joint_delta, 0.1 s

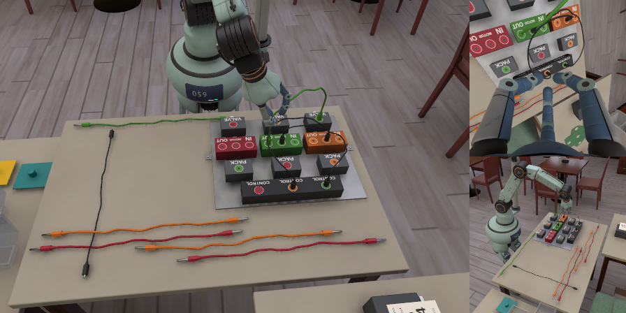R joints -15 20 90 24 65 -46, 464 229 271, -11 39 -92, 65 73 23, 20, tips 0 -17 147, 16 9 147, -15 9 147. Torso joints 283. Base. Camera 1131 138 884, -65 -1 -76, -3 100 1

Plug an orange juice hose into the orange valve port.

R563549429538549455499t500499500i500500500m499500500 B500500500
